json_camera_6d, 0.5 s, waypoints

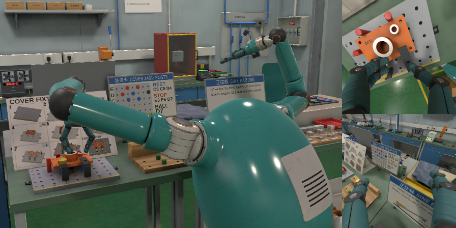R 265 -253 1699, -76 30 57, 49 -31 81, 126, tips 0 -75 146, 12 74 147, -12 74 147. L -342 128 1383, -1 97 23, 100 2 -4, 43, tips 0 30 145, 12 -29 147, -12 -30 147. Base. Camera 547, -1 -97 -23
{"right": {"position": [0.265, -0.253, 1.699], "rotation": [-0.423, -0.902, -0.083, 0.493, -0.306, 0.814], "gripper": 0.126, "thumb": [0.000, -0.075, 0.146], "index": [0.012, 0.074, 0.147], "middle": [-0.012, 0.074, 0.147]}, "left": {"position": [-0.342, 0.128, 1.383], "rotation": [0.043, -0.234, 0.971, 0.999, 0.017, -0.040], "gripper": 0.043, "thumb": [0.000, 0.030, 0.145], "index": [0.012, -0.029, 0.147], "middle": [-0.012, -0.030, 0.147]}, "base": [0.000, 0.000, 0.000]}

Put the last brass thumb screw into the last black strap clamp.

{"right": {"position": [0.266, -0.253, 1.699], "rotation": [-0.424, -0.902, -0.083, 0.493, -0.306, 0.815], "gripper": 0.126, "thumb": [0.000, -0.075, 0.146], "index": [0.012, 0.074, 0.147], "middle": [-0.012, 0.074, 0.147]}, "left": {"position": [-0.262, 0.111, 1.451], "rotation": [-0.738, -0.155, 0.656, 0.674, -0.173, 0.718], "gripper": 0.043, "thumb": [0.000, 0.031, 0.145], "index": [0.012, -0.030, 0.147], "middle": [-0.012, -0.030, 0.147]}, "base": [0.000, 0.000, 0.000]}
